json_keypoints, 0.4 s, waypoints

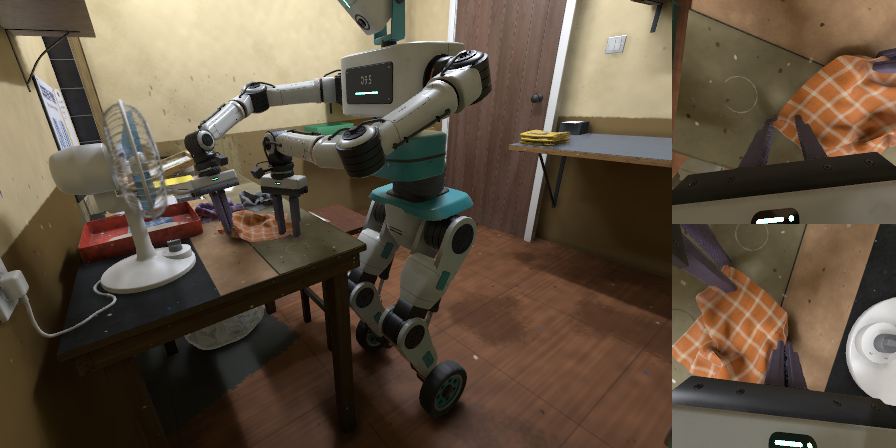R 536 -172 779, -8 23 -97, 98 17 -4, 3. L 389 -72 765, 0 0 -100, 50 -87 0, 41. Base. Camera 714 744 1134, -47 -79 -38, -84 53 -6
{"right": {"points": [545.5, -199.5, 895.0, 524.4, -173.5, 779.3, 546.7, -169.6, 778.3]}, "left": {"points": [388.4, -72.6, 885.4, 403.9, -98.9, 765.4, 373.6, -46.0, 765.4]}, "base": [0.0, 0.0, 0.000]}

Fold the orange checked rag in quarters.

{"right": {"points": [545.7, -199.5, 894.8, 523.9, -173.5, 779.0, 547.3, -169.5, 778.0]}, "left": {"points": [388.6, -72.5, 882.4, 401.5, -94.6, 762.4, 376.1, -50.2, 762.4]}, "base": [-0.2, 0.0, 0.000]}
